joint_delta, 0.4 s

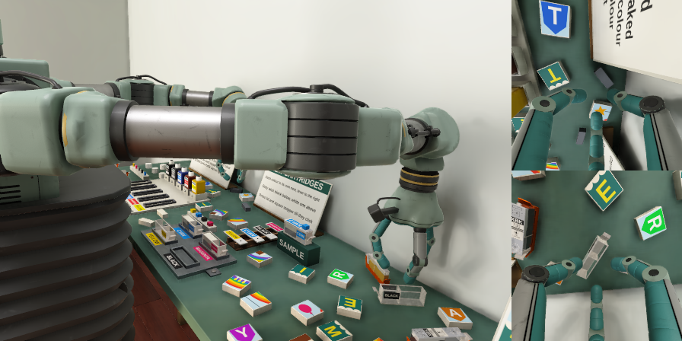R joints 94 43 -100 56 -115 103 107, 610 -414 67, 0 0 -100, 59 80 0, 45, tips 0 -30 147, 26 15 147, -26 15 147. L joints 90 27 -91 66 -129 104 35, 643 218 65, 9 5 -99, 87 48 11, 33, tips 0 24 147, 21 -12 146, -21 -12 146. Torso joints 266. Base. Camera 42 -746 390, 56 79 -26, 82 -56 5

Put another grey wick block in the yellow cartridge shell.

R500501501502500499500499t500500500i500500500m500500500 L483501501473495474495500t500500500i500500500m500500500 B500500500
